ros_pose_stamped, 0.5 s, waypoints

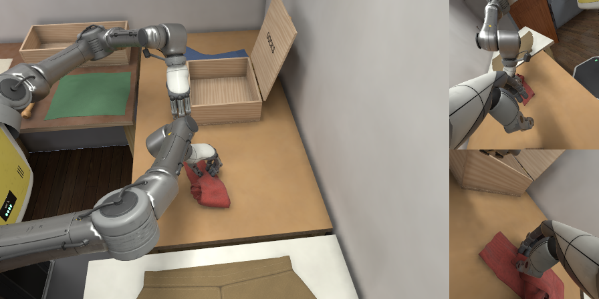R 627 138 820, 8 -7 -99, 90 44 4, 15, tips 16 33 134, 25 64 136, 7 64 135, -11 65 131. L 549 302 941, 0 0 -100, -12 99 0, 43, tips 14 -21 134, 25 -81 135, 6 -81 135, -12 -81 131. Base. Camera 621 -522 1697, 7 65 -76, 100 -9 1
right_pose: {position: {x: 0.6267, y: 0.1380, z: 0.8202}, orientation: {x: 0.531, y: 0.846, z: -0.009, w: 0.055}}
right_gripper: {position: 0.0147}
right_thumb: {thumb_x: 0.0157, thumb_y: 0.0334, thumb_z: 0.1340}
right_index: {index_x: 0.0249, index_y: 0.0643, index_z: 0.1356}
right_middle: {middle_x: 0.0067, middle_y: 0.0643, middle_z: 0.1353}
right_ring: {ring_x: -0.0111, ring_y: 0.0649, ring_z: 0.1312}
left_pose: {position: {x: 0.5490, y: 0.3020, z: 0.9409}, orientation: {x: 0.060, y: -0.998, z: 0.000, w: 0.001}}
left_gripper: {position: 0.0433}
left_thumb: {thumb_x: 0.0137, thumb_y: -0.0212, thumb_z: 0.1343}
left_index: {index_x: 0.0251, index_y: -0.0808, index_z: 0.1353}
left_middle: {middle_x: 0.0065, middle_y: -0.0807, middle_z: 0.1354}
left_ring: {ring_x: -0.0117, ring_y: -0.0811, ring_z: 0.1310}
base: {forward: 0.0000, left: 0.0000, turn_left: 0.000}

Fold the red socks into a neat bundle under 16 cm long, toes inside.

right_pose: {position: {x: 0.6329, y: 0.1409, z: 0.8204}, orientation: {x: 0.531, y: 0.846, z: -0.009, w: 0.056}}
right_gripper: {position: 0.0000}
right_thumb: {thumb_x: 0.0170, thumb_y: 0.0393, thumb_z: 0.1341}
right_index: {index_x: 0.0251, index_y: 0.0525, index_z: 0.1350}
right_middle: {middle_x: 0.0067, middle_y: 0.0542, middle_z: 0.1355}
right_ring: {ring_x: -0.0111, ring_y: 0.0553, ring_z: 0.1313}
left_gripper: {position: 0.0435}
left_thumb: {thumb_x: 0.0141, thumb_y: -0.0212, thumb_z: 0.1343}
